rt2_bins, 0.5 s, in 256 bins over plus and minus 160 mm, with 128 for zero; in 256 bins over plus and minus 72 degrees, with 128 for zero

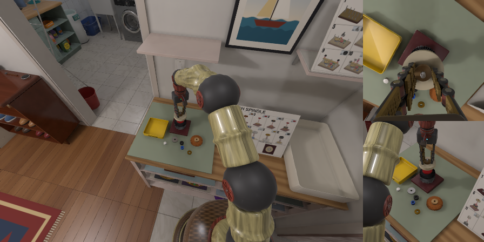R 697 228 1010, 0 0 -100, 40 -92 0, 31. Camera 55 198 1769, 60 2 -80, 4 -100 0

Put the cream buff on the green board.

0 127 99 169 128 128 128 214
